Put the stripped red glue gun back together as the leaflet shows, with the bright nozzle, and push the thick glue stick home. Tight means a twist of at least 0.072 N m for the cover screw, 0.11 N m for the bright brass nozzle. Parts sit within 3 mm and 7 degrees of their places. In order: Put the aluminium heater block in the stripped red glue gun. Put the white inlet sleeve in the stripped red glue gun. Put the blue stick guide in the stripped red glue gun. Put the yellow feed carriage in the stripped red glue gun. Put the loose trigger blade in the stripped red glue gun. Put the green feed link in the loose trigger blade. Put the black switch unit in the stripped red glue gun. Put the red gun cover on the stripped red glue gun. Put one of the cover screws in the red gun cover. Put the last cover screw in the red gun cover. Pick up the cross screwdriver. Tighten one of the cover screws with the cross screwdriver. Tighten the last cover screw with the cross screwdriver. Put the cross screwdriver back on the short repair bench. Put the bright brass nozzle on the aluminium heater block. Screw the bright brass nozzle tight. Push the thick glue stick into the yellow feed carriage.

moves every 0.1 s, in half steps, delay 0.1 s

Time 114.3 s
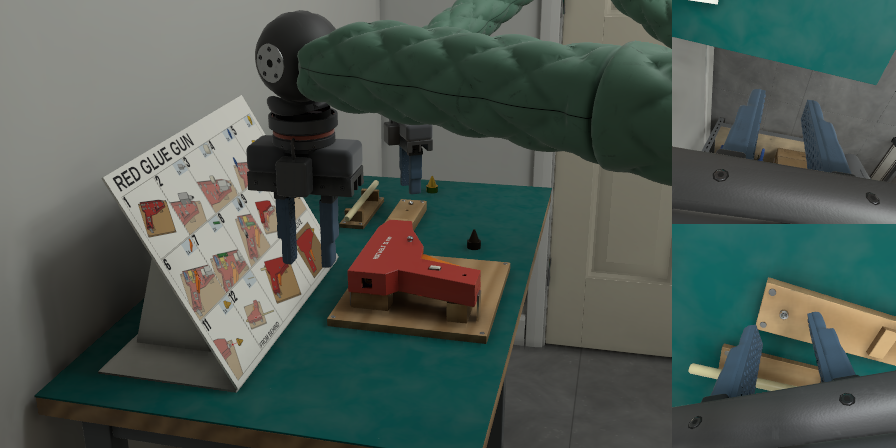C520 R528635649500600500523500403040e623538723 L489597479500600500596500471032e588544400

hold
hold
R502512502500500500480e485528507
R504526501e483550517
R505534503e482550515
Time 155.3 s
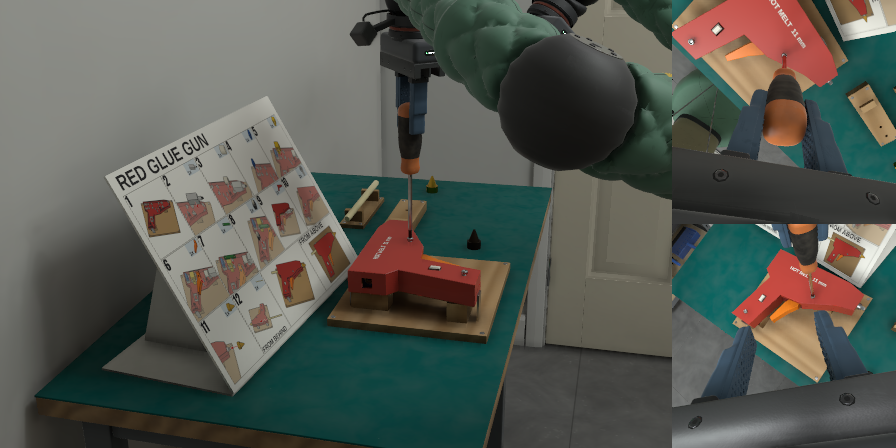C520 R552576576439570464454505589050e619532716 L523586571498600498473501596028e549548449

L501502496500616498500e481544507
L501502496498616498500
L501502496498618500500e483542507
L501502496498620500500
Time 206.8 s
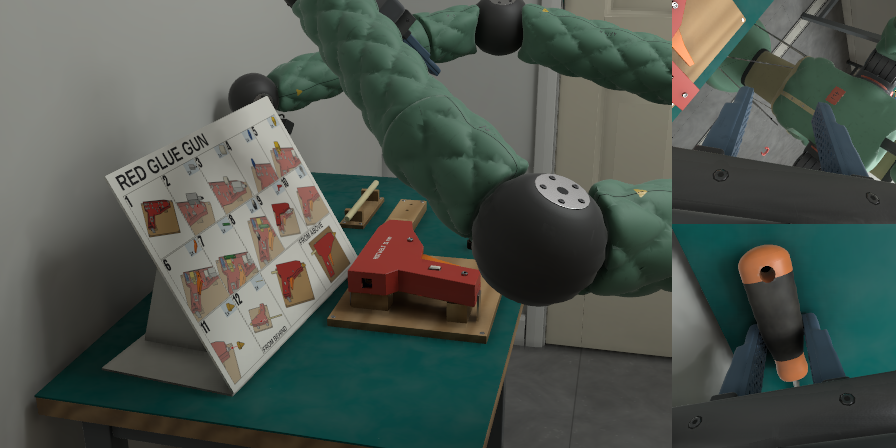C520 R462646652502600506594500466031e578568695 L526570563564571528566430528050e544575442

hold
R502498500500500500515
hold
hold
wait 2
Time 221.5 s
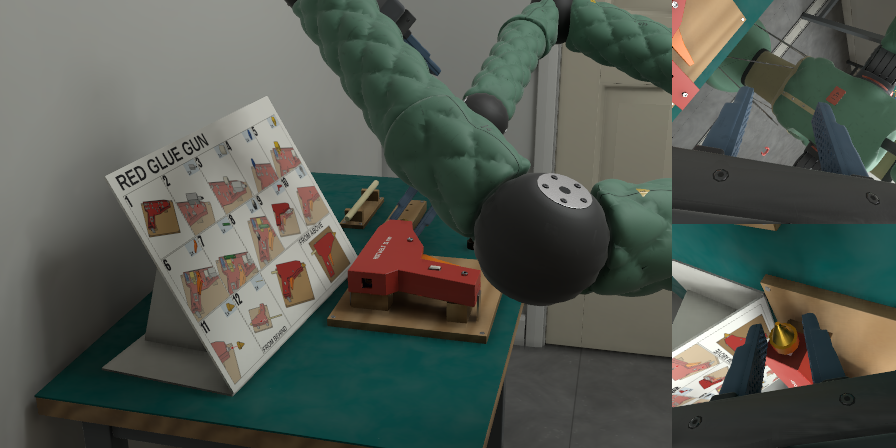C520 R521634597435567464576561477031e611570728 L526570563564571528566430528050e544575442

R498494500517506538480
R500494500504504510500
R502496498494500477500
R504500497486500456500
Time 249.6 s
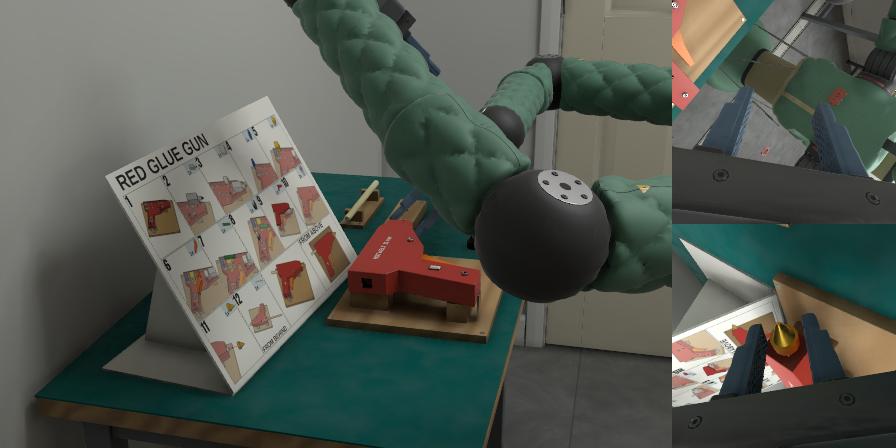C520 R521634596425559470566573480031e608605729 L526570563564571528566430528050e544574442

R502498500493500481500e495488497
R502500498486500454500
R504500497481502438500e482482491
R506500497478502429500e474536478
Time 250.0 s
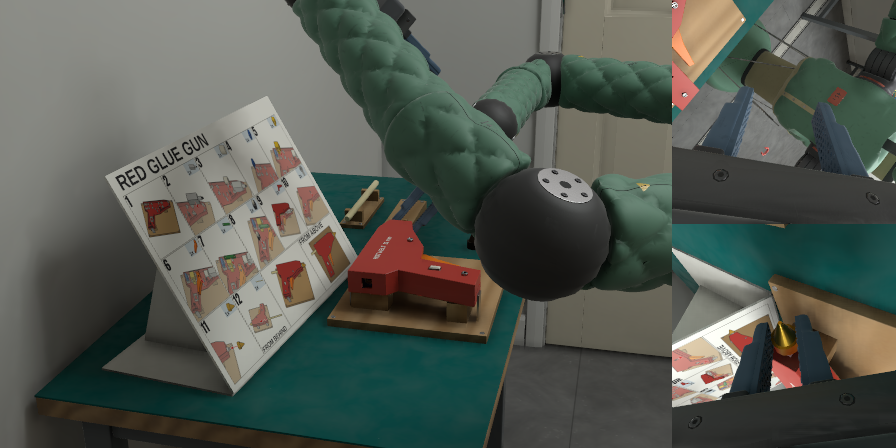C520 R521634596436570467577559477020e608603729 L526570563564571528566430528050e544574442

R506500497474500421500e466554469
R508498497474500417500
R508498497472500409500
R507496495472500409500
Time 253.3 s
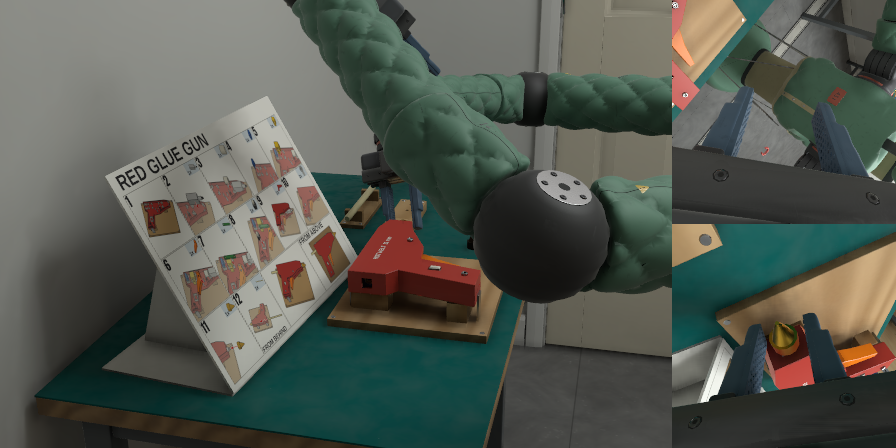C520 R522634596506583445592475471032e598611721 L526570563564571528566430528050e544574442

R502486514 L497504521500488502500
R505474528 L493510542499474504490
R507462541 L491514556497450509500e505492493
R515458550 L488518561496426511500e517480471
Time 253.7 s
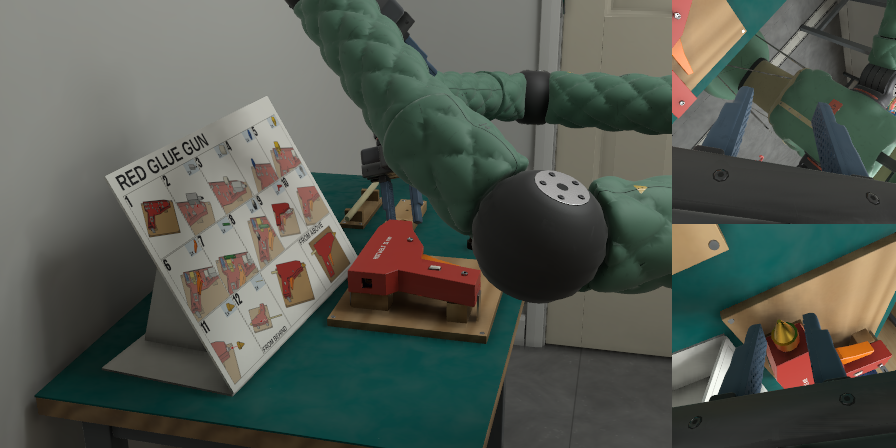C520 R522632599506583445592474472032e600611722 L525572568560572534564431534050e544574442

R534456559 L483518556496410513500e526468461
R555458564 L482520552494406511500e527458467
R571464569 L481520546491408510500e525444482
R577466572 L481520544491408508500e522430498
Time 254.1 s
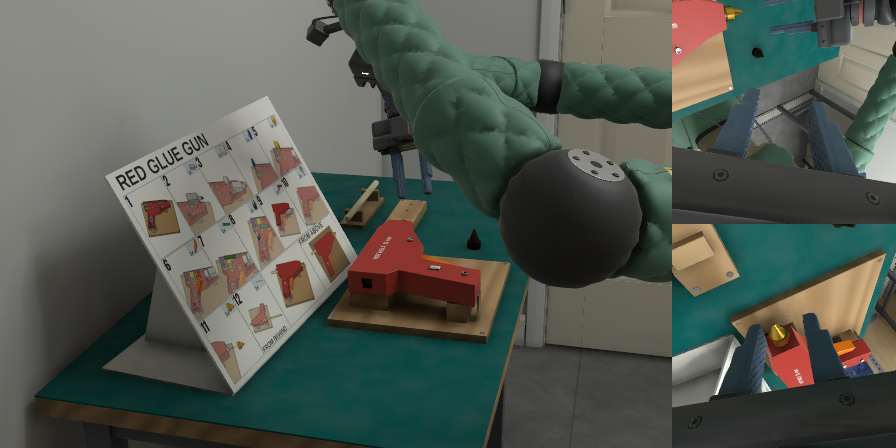C520 R529623611506583445592474471032e610607730 L521576580527578557538437568040e549566435

R583468571 L480520540491410508500e519418515
R583468569 L484520535489414506500
R582470565 L483520531489416504500
R579472562 L485520529488418502500
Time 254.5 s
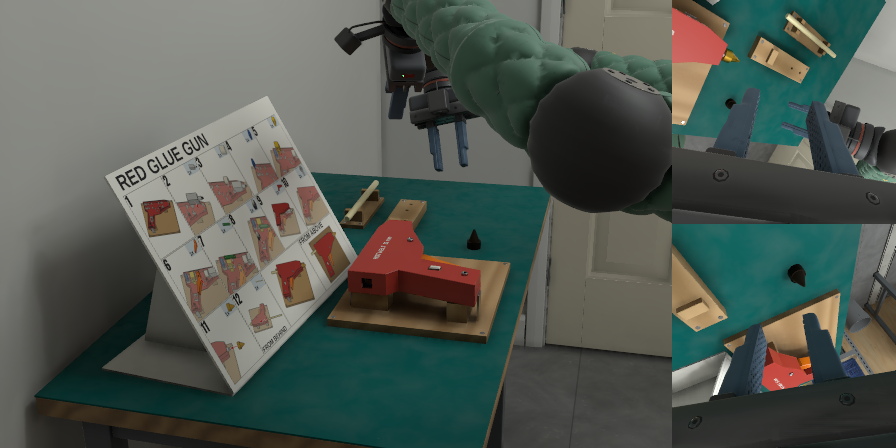C520 R546617626506583445592475471032e630603741 L517581589486583554490444582040e554549437

R582472565 L486522527488414500500e504408595
R587472568 L488524526489410496500e503412613
R591474570 L490526526489406494500e497424628
R588478566 L492526524488404492500e493440639
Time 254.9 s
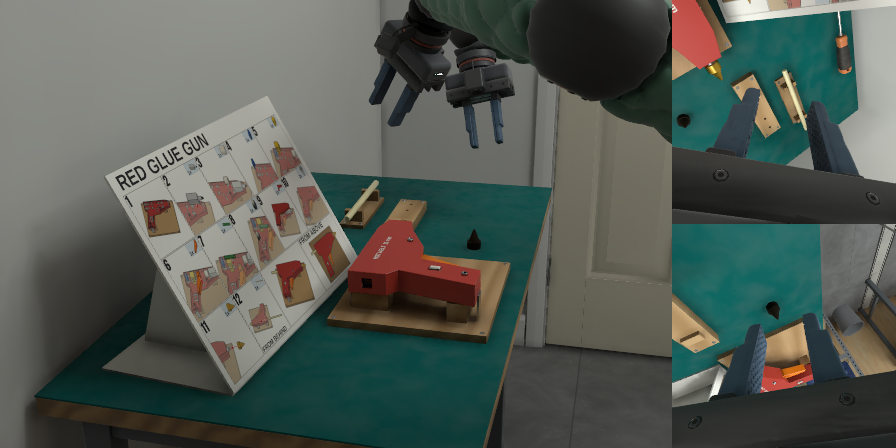C520 R563612640506583445592475471032e652601749 L514587595461587530442451566040e556530454

R574488554 L492526524490404491500e494452645
R551500536 L494530525492404489500e492470645
R527506518 L496528525494406489500e491488635
R513504506 L498530525496406489500e487504626
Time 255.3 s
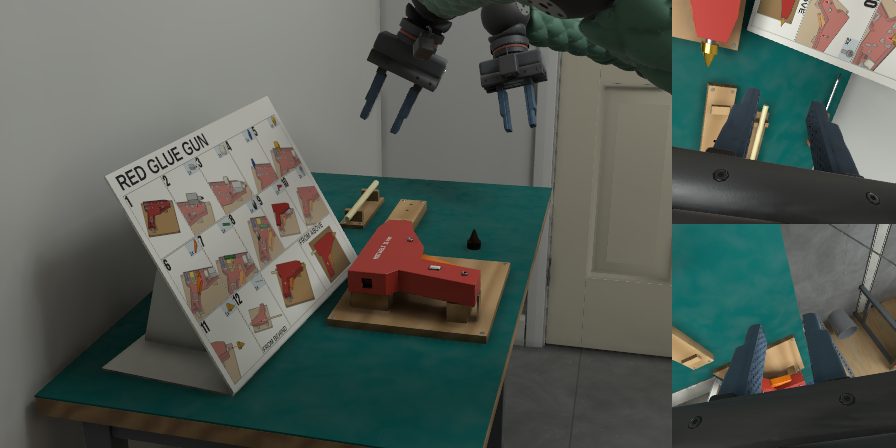C520 R578609652506583445592475472032e673597752 L512593601459591494410460515040e556518481

L500532526500404488500e483518616
R502496500 L501530528502406487500e483528600
L501530530504406487500e480538587
L501532532506406489500e478544575
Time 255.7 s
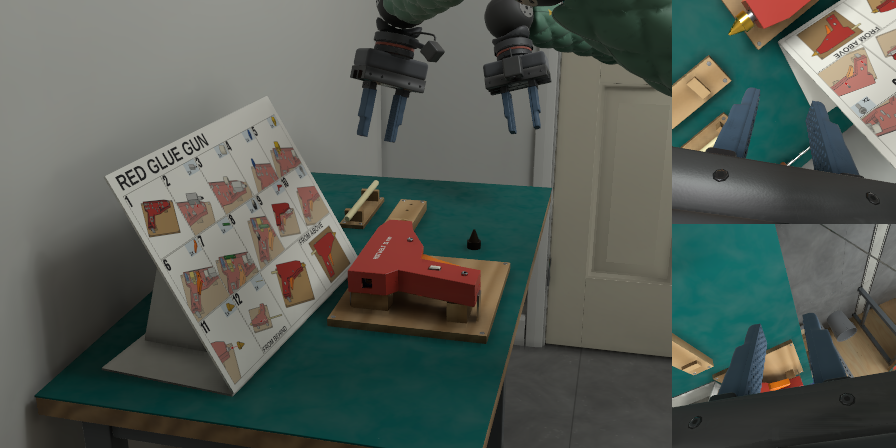C520 R580611654507583445592474472032e676597753 L512600607481594471417468453040e554519503

L499532533509408490500e478544559
L497534533510406490500e477546544
L496534535511406492500
L494534534513408496500
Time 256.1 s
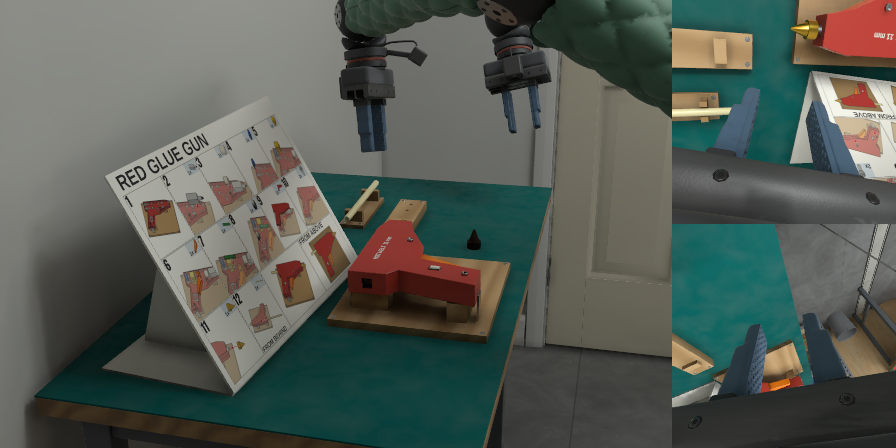C520 R580610654506583445592474472032e676597753 L511607615510596473465478409040e550526513

L489536532514408500500
L487536531514406500500e486524502
L485538531514406502500e492514501
L481538530513406504500
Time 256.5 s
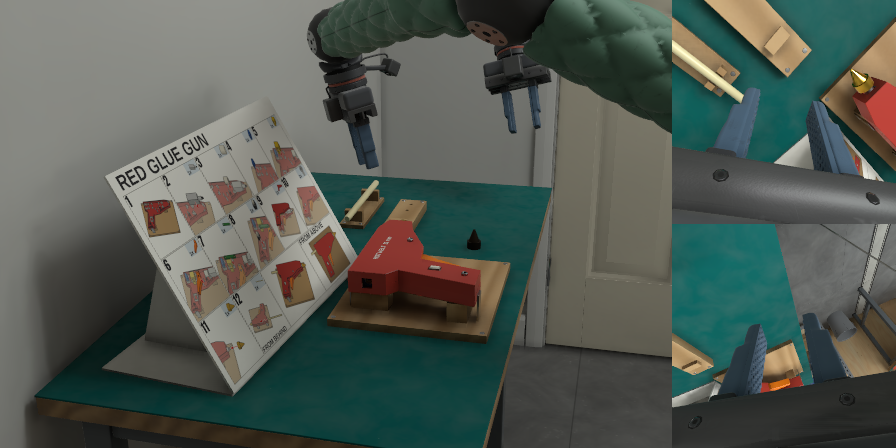C520 R580610654506583445592474472032e676597753 L509616622524597494530487406040e548531513

L478538526513408506500
L475542522512408508500
L476542516510420509500
L482542511505446507500
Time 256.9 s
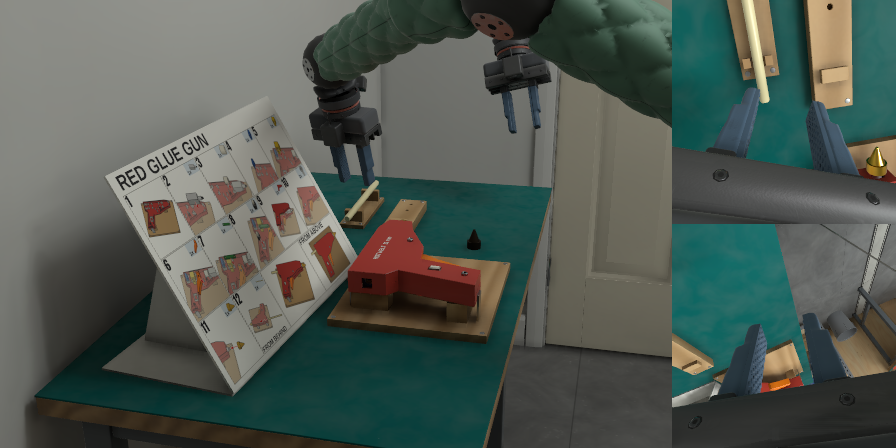C520 R580610654506583445592474472032e676597753 L504625628516597517584496446040e549528511

L487534504503472504500
L492520499502488502500
hold
L502498498
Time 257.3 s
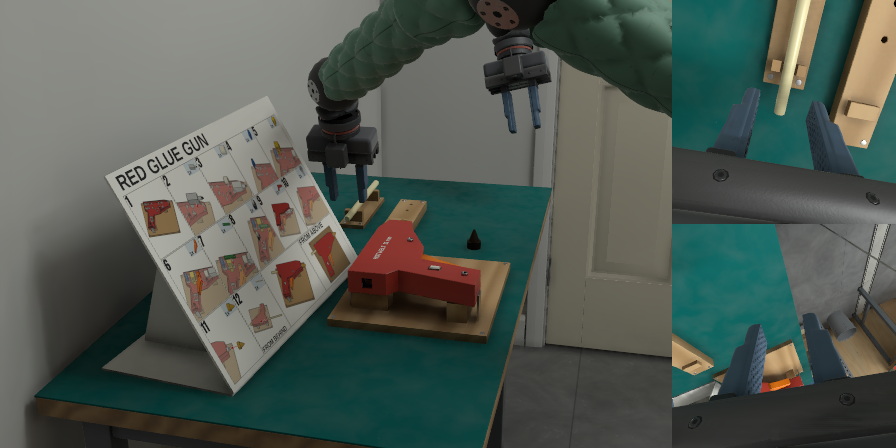C520 R580610654507583445592474472032e676597753 L500633630507597523596500471040e550527514

hold
hold
hold
L502514498500498500484
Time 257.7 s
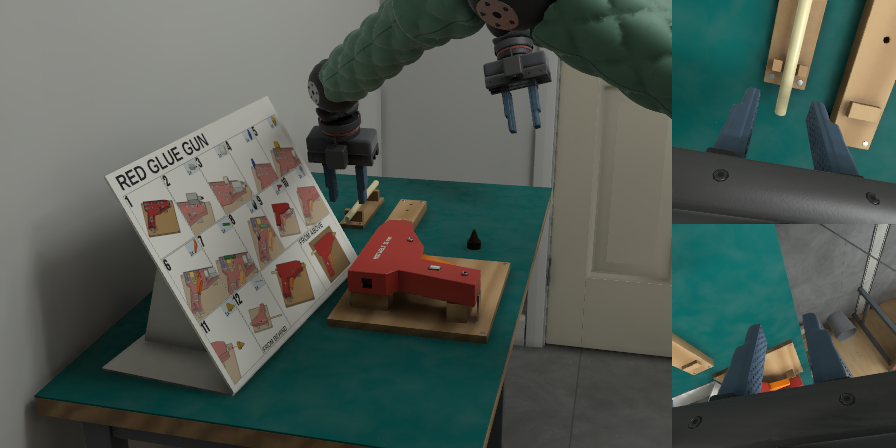C520 R580610654506583445592474472032e676597753 L500633630507597523595500470040e550527514

L504532499
L504538499
L504530499
L502518498
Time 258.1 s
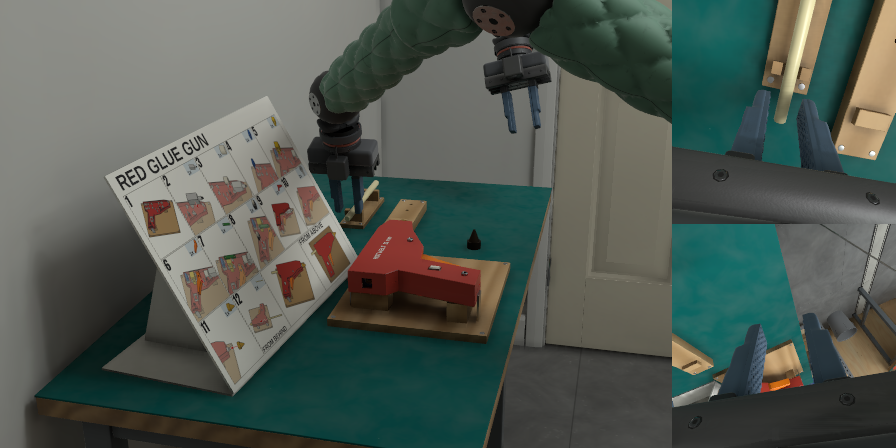C520 R580610654506583445592474472032e676597753 L501639631507597523596500471024e549529515

L502506498
hold
L502496498500500500476
hold
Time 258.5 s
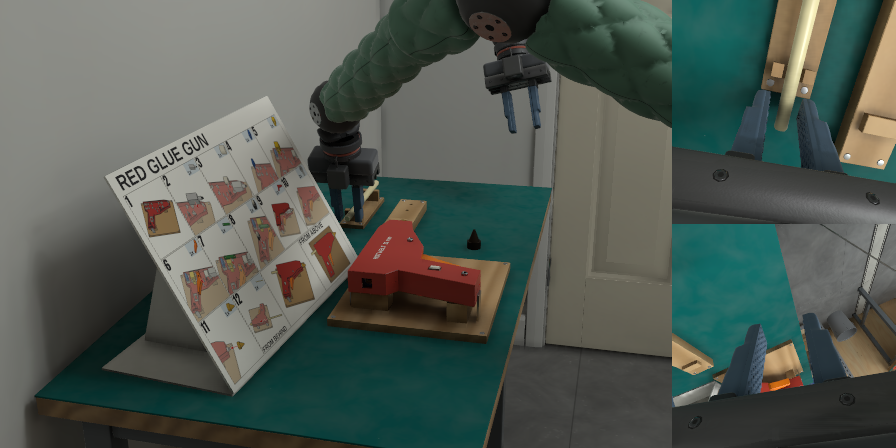C520 R580610654506583445592474472032e676597753 L501641631507597523596500471024e548531516

hold
hold
hold
hold
L503480495
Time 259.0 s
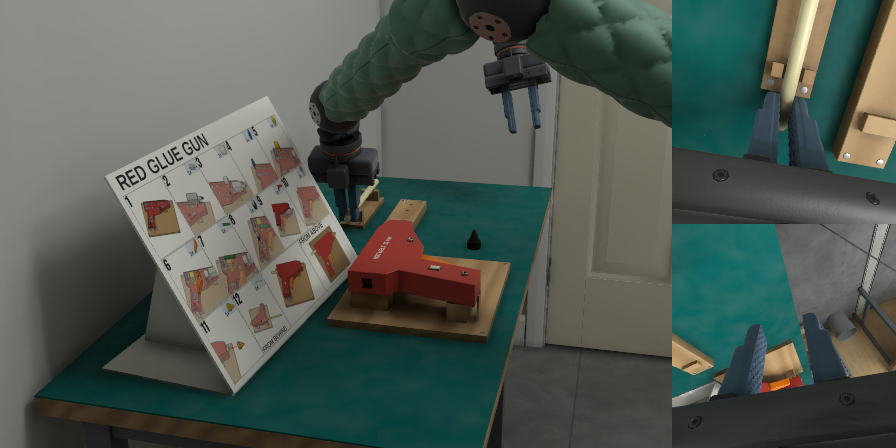C520 R580610654506583445592474472032e676597753 L501641631507597523596500471009e548531516

L505462491
L515450471
L525448447
L530446414
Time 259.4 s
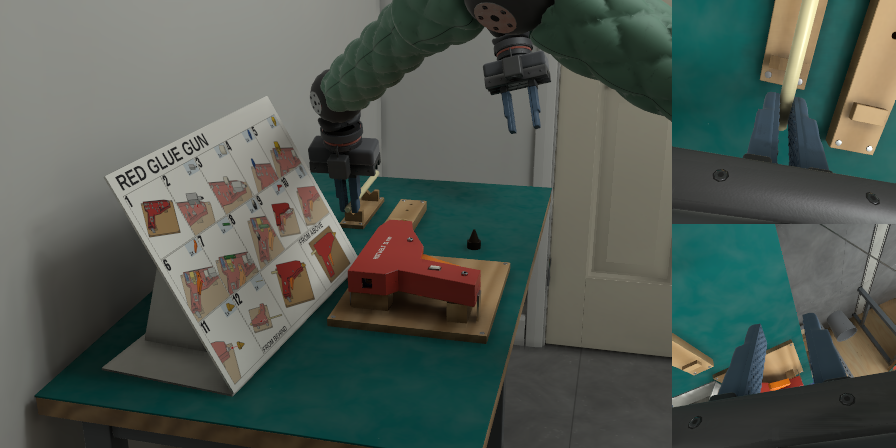C520 R580610654507583445592474472032e676597753 L502634627507597523596500471009e551524509

L530448389
L524454376
L515460372
R502498498 L505468371
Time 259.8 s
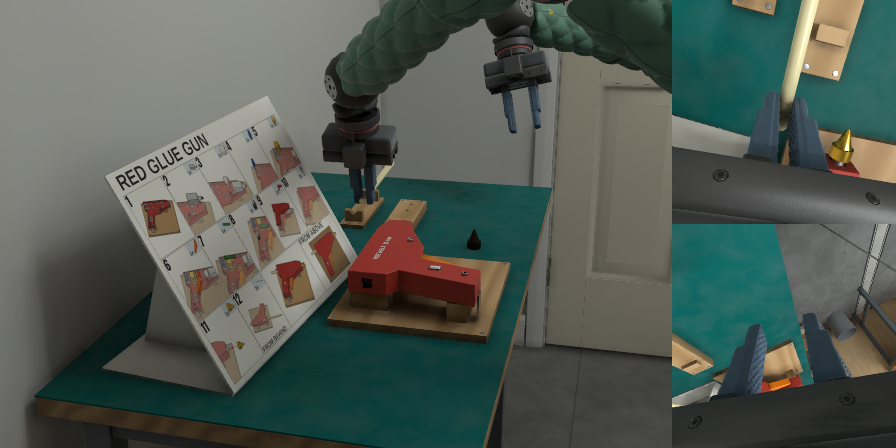C520 R580610654506583445592474472032e676597753 L507625607507597524596500471009e556516492

L498472368e524490401
L494476369
L490478368
L485482365
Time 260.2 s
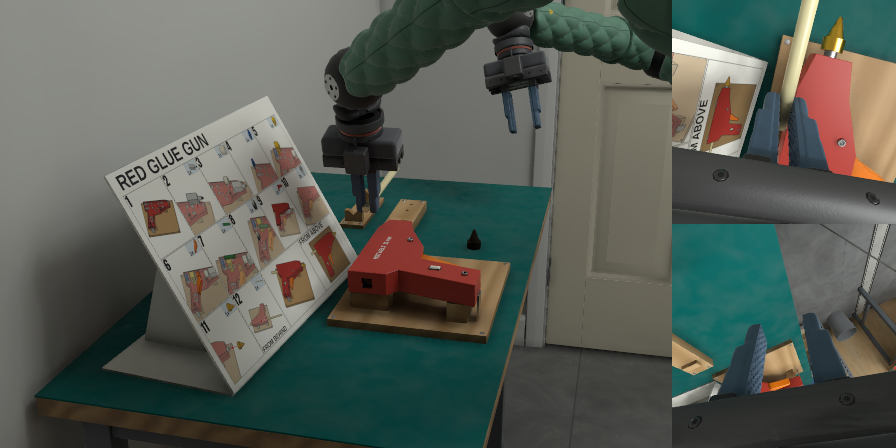C520 R580610654506583445592474472032e677597753 L507620581507597524596500471009e563512468

L482484369
L480490368
L478492372
L476496372e512566394
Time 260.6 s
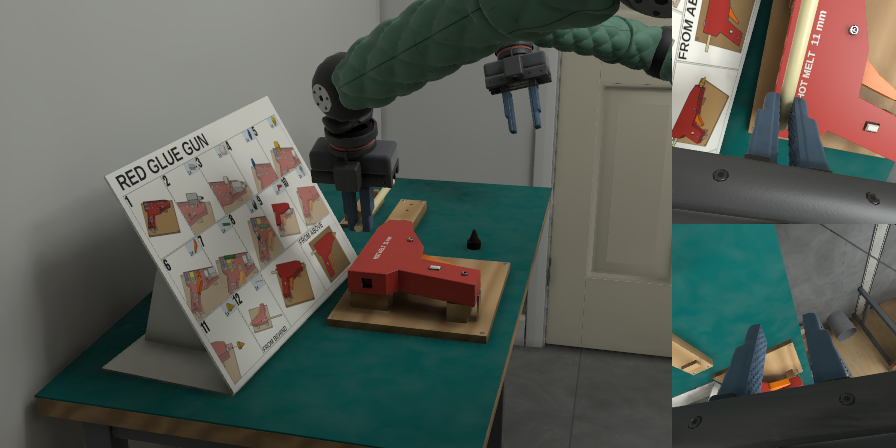C520 R580610654506583445592474472032e677597753 L503617553507597524596500471009e570515446

L477500374e503608376
L474508373e501636372
L472510373e505642386
L472518373e510636403
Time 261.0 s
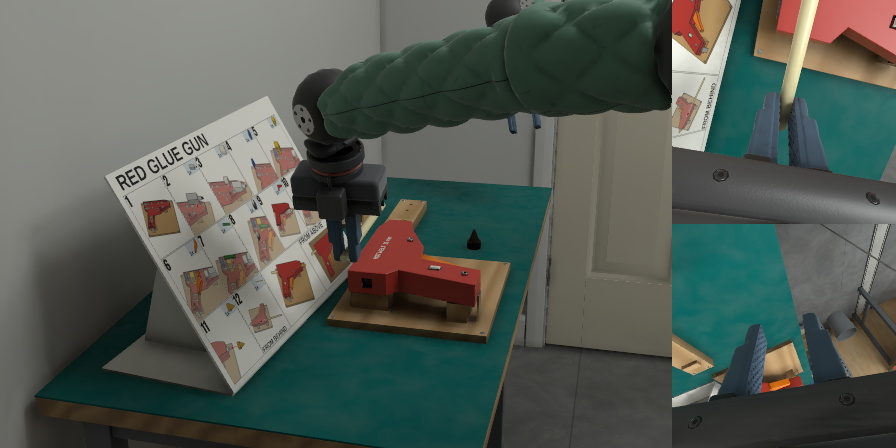C520 R580610654506583445592474472032e677597753 L498617527507597523596500471009e574534419

L474526381e519594430
L476540397
L483552422
L490556453
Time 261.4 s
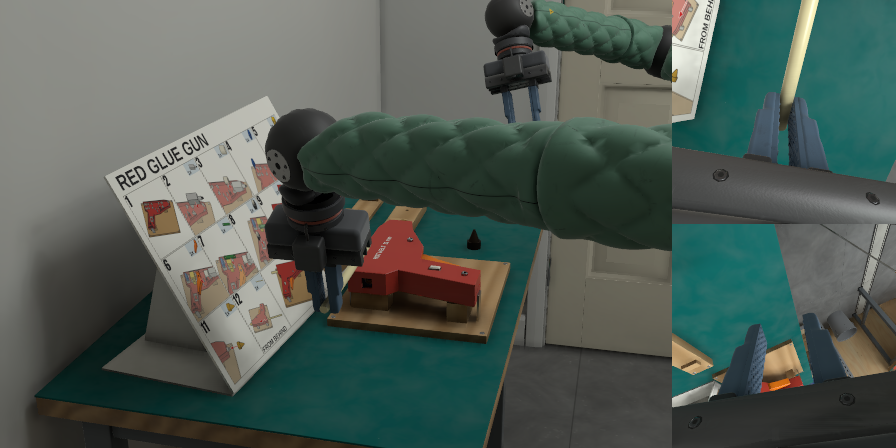C520 R580610654506583445592474472032e677597753 L492623501507597524596500471009e579555401

L497548482
L502530498
L502512502
hold
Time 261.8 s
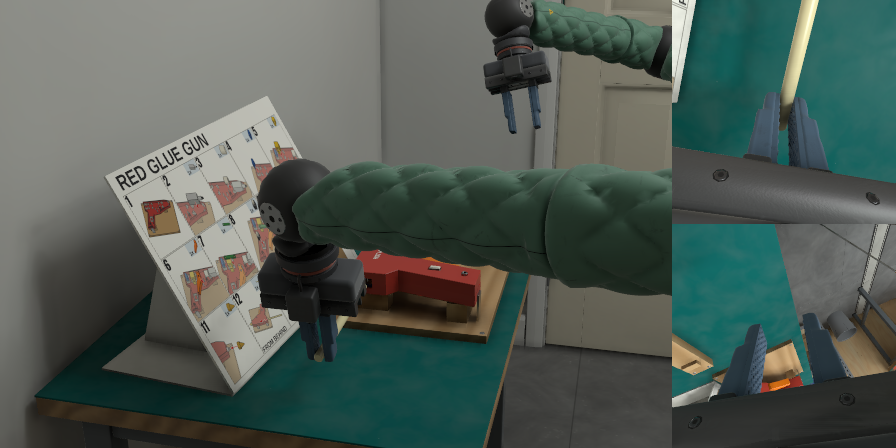C520 R580610654507583445592474472032e677597753 L491634495507597523596500471009e580560399

hold
hold
L503498504
L506498511498500502500
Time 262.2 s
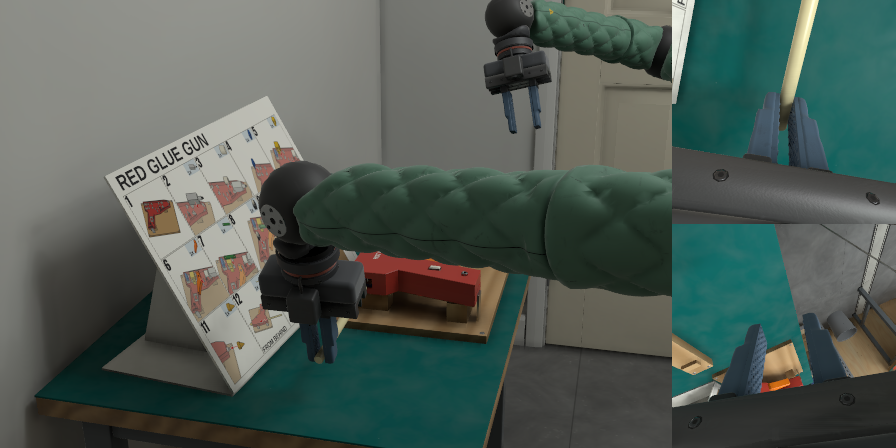C520 R580610654506583445592474472032e677597753 L491634495507597523596500471009e580560399

L507496515
L507496517
L507498517
L507498517
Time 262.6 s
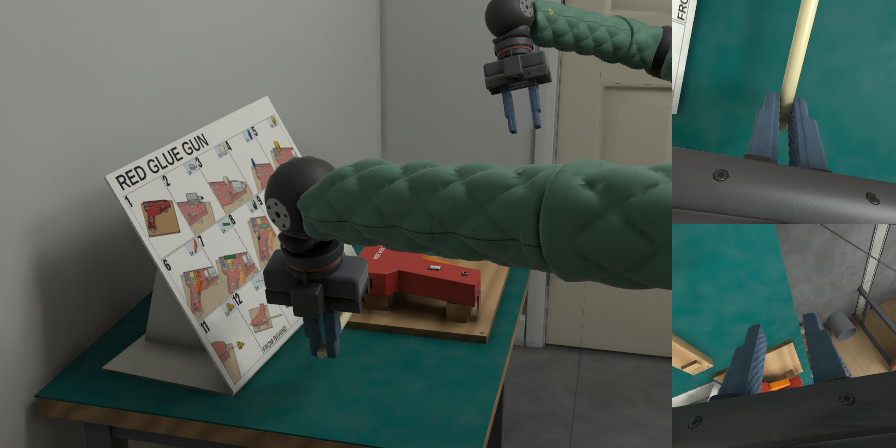C520 R580610654506583445592474472032e677597753 L492634499506597522596500471009e579560400

L506496511e487490516
L505496505e490494512
hold
L502498500
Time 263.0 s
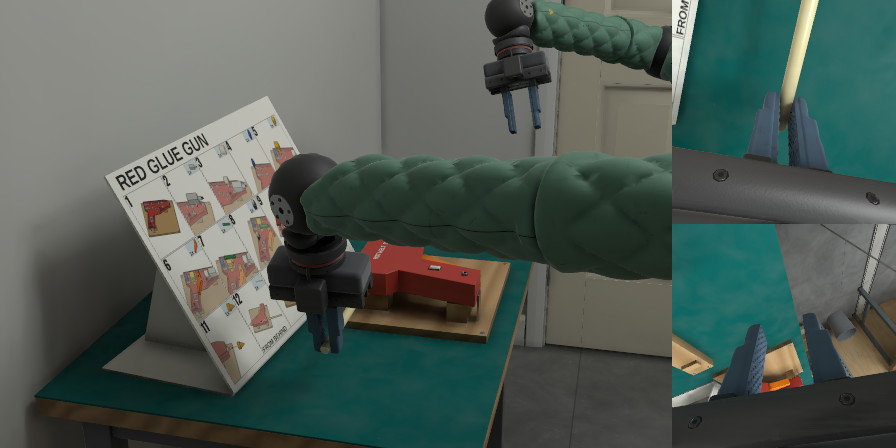C520 R580610654506583445592474472032e677597753 L492634501506597522596500471009e578558401

hold
hold
L506496513
L511496529
L515498538
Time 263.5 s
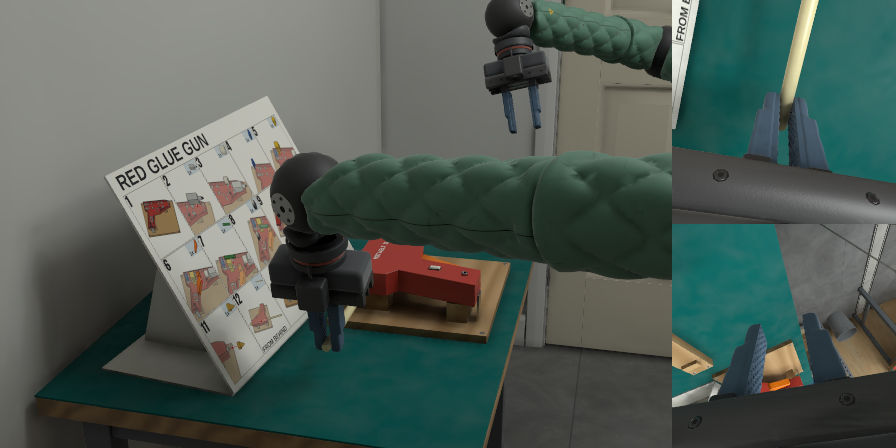C520 R580610654506583445592474472032e677597753 L493634503506597522596500471009e578558402

L516498544
L517498550
L517498552e471490533
L519498552e473488533
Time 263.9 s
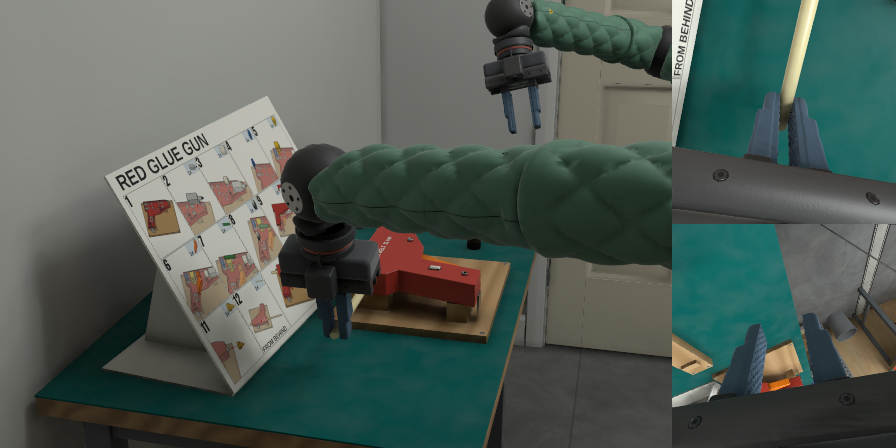C520 R580610653507583445592474472032e677597753 L496634513506597522596500471009e574556406

L519498550502500500500e473490533
L517498550
L517498550
L519498550
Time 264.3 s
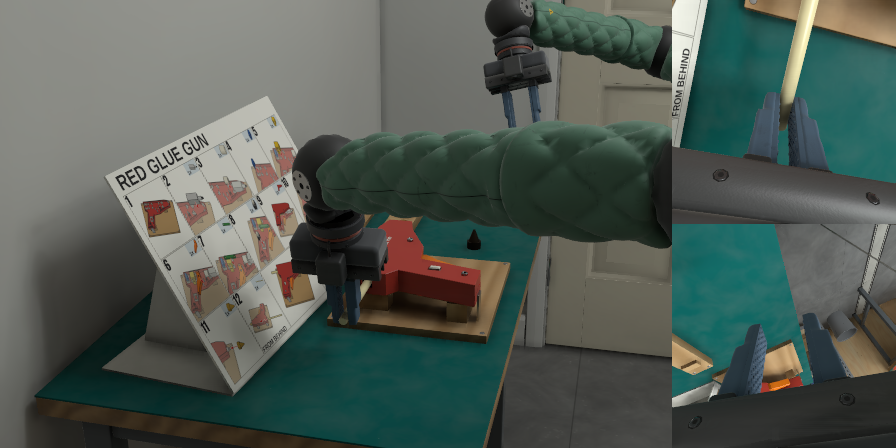C520 R580610654506583445592474472032e677597753 L498634521506597522596500471009e571554410

L518498548
L516498544
L513498538
L512498533
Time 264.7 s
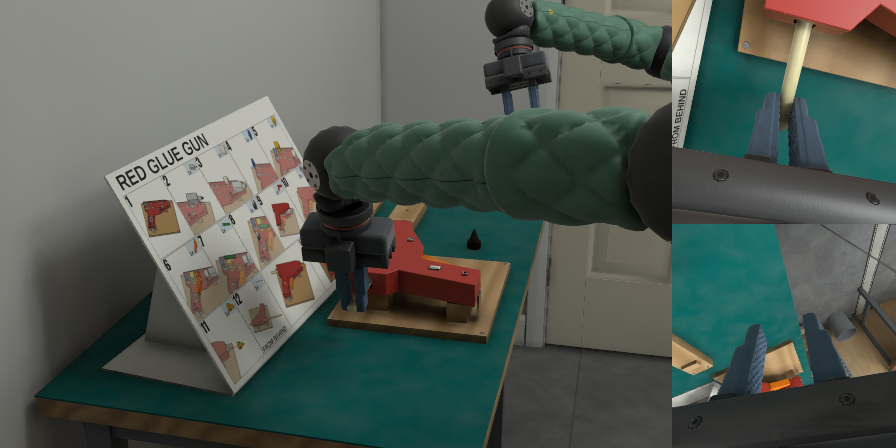C520 R580610654506583445592474472032e677597753 L501634529506597522596500471009e568552415

L511498529
L510498525
L510498521
L507498515
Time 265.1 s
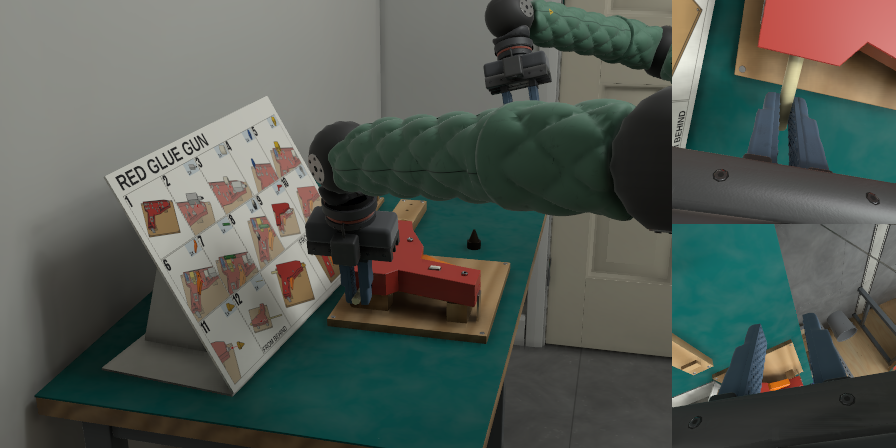C520 R580610654506583445592474472032e677597753 L503634534506597522596500471009e566551418

L506498511
hold
hold
L503498504
L502498500502500500521e493504507
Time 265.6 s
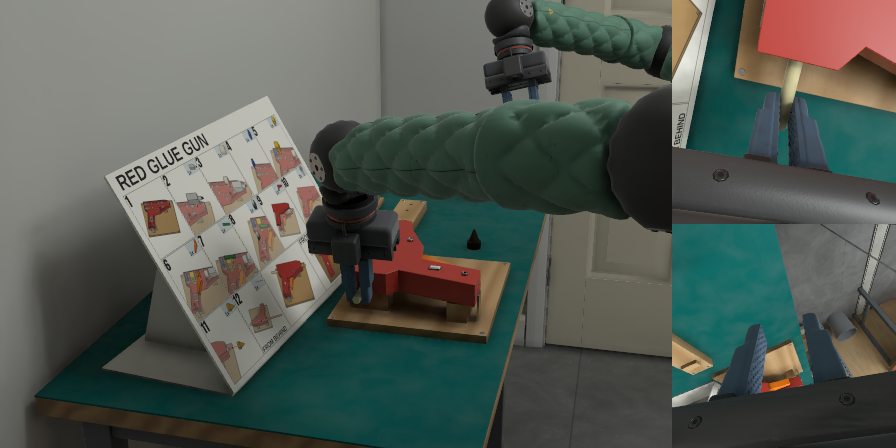C520 R580610653507583445592474472032e677597753 L503634535506597522596500471009e565551419

Le495502505
L502498500
hold
L501496496
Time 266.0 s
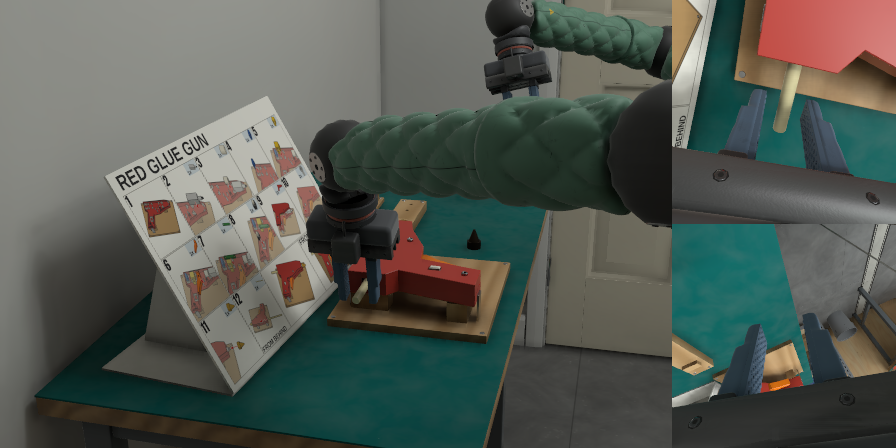C520 R580610654506583445592474472032e677597753 L503634535506597522596500471030e565550419

L500478490
R502496498 L499458484
L499438472
L501426459
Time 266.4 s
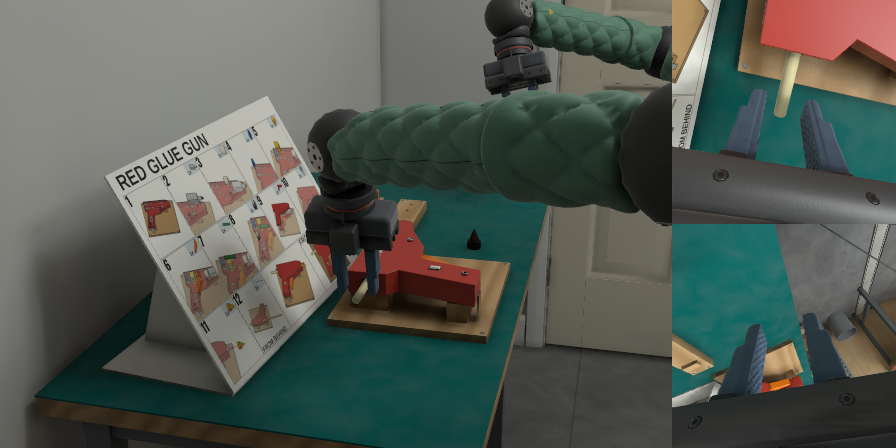C520 R580610654506583445592474472032e677597753 L502629533507597523596500471030e567550417

L505414448e532482474
L507414444e534482474
L504430453
L504450465
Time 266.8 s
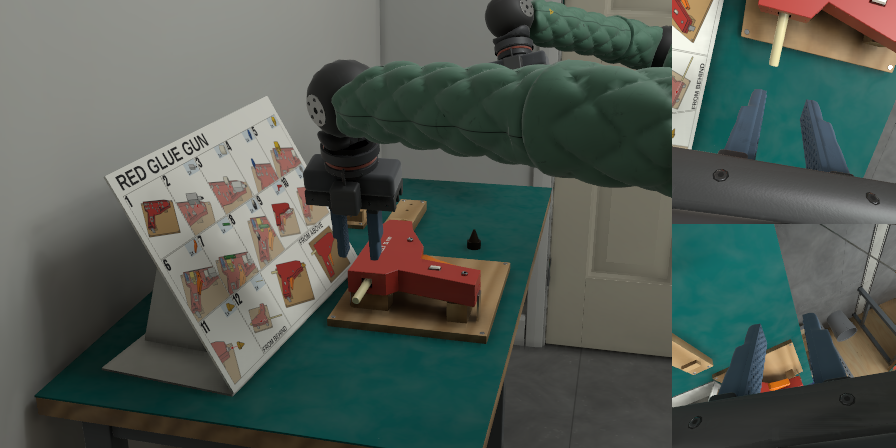C520 R580610654506583445592474472032e677597753 L503611522506597523596501471030e575546410

L503472479
hold
hold
hold
hold
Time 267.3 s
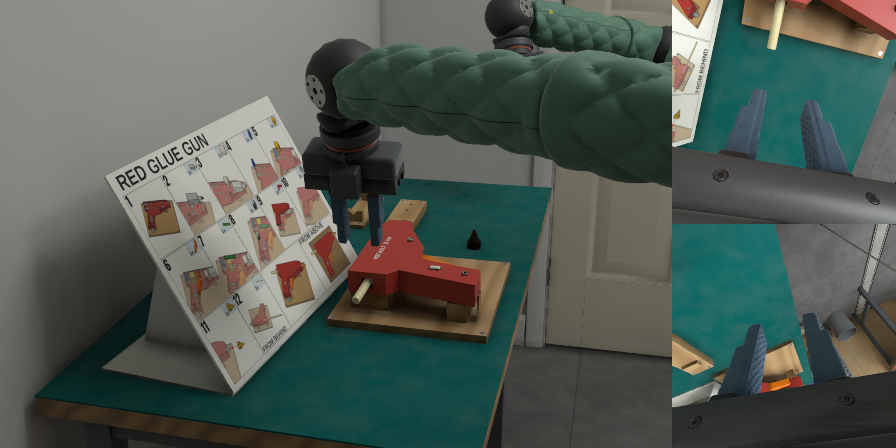C520 R580610654506583445592474472032e677597753 L503607519507597523596500471030e578546407

L502496498
hold
hold
hold
hold
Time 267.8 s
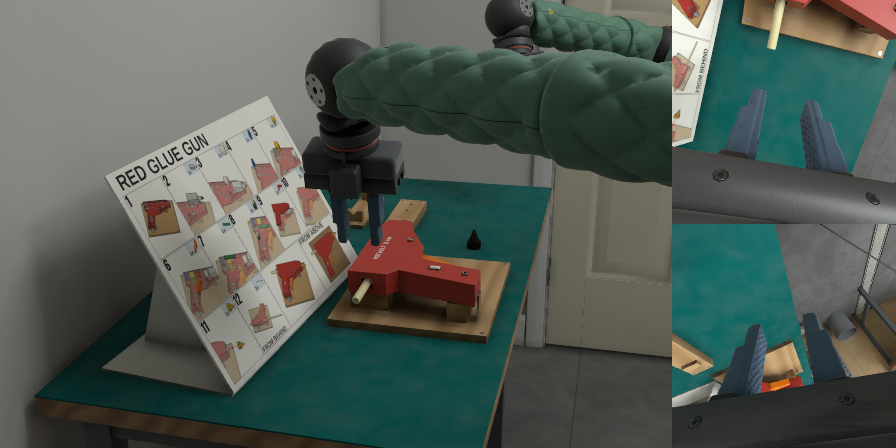C520 R580610654506583445592474472032e677597753 L503607519507597523596500471030e578545407

hold
hold
hold
hold
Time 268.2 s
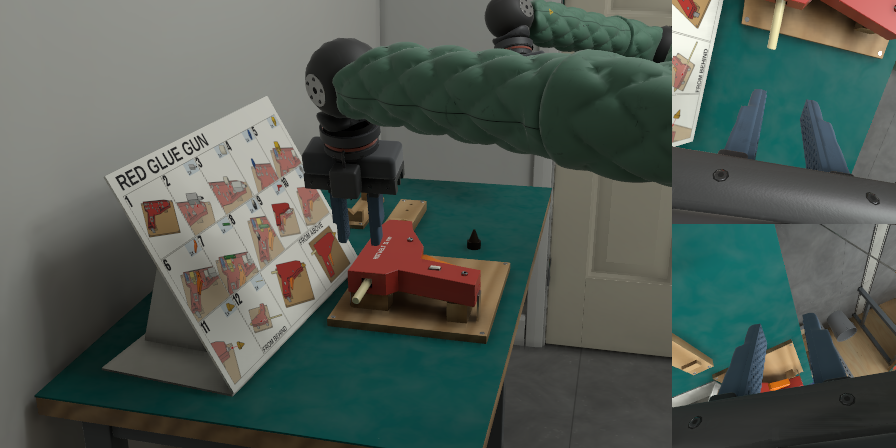C520 R580610654506583445592474472032e677597753 L503607519507597523596500471030e578545407

hold
hold
hold
hold
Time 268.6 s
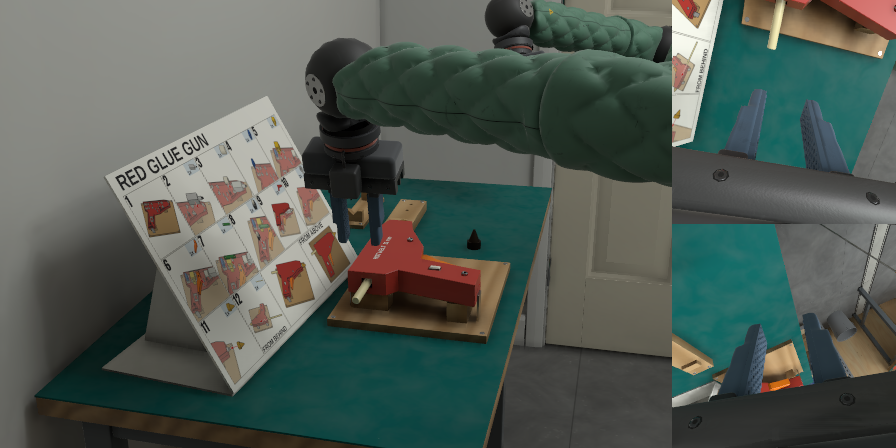C520 R580610654506583445592474472032e677597753 L503607519507597523596500471030e578545407

done
